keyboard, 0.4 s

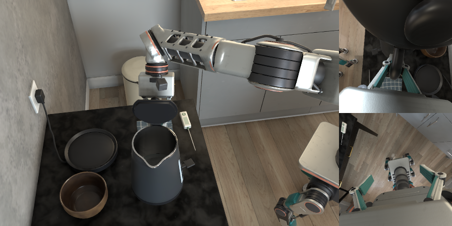R 511 506 958, 0 100 0, 60 0 80, 144. L -45 747 622, -1 87 -50, -100 0 3, 16. Camera 1690, -1 73 69, 100 1 0

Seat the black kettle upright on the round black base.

L> a16 r6 w32 e15 x16
